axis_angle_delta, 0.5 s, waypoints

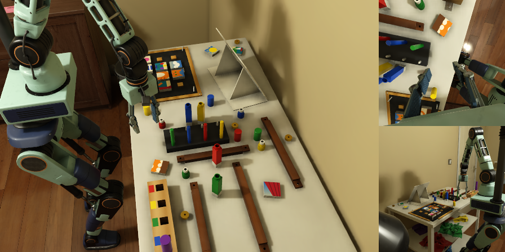R 342 -186 909, 0 2 -100, -89 -45 -1, 64. Base. Camera 383 -996 1730, 9 68 -73, 98 -17 -4

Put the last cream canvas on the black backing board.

position: 2.1 -10.8 -3.4; rotation: -0.02 0.01 -1.00 44.6
base: 0.0 0.0 0.0
